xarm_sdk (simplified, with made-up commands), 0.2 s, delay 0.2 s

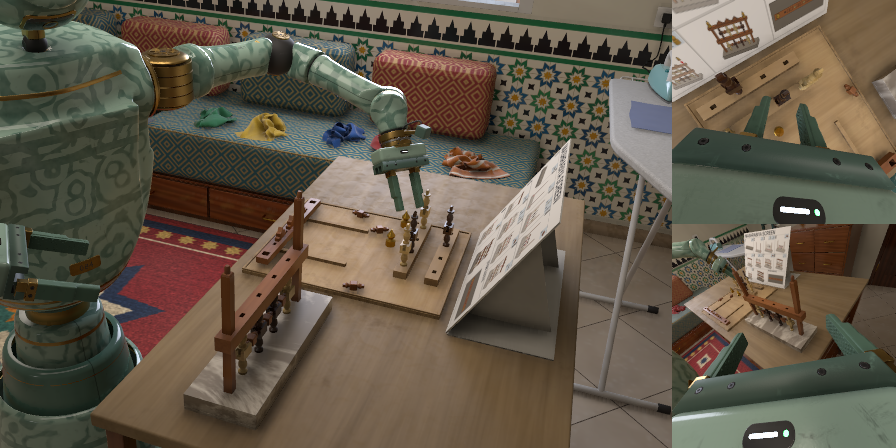R 461 -157 264, 36 88 -33, 93 -38 0, 110. L 446 568 127, 53 -19 -83, -35 -94 0, 38. Base. Camera 1219 -505 752, -60 66 -46, 72 69 6
right.set_servo_cartesian([461.3, -157.3, 263.8, -179.3, -70.9, 67.1])
right.set_gripper_position(850)
left.set_servo_cartesian([445.5, 567.7, 127.1, -179.9, -34.4, -20.3])
left.set_gripper_position(291)
base.move(0.0, 0.0, 0.0)

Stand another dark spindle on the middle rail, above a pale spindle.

right.set_servo_cartesian([461.5, -157.4, 263.6, -179.4, -70.9, 67.1])
left.set_servo_cartesian([463.8, 561.0, 99.4, -180.3, -34.6, -20.1])
left.set_gripper_position(263)
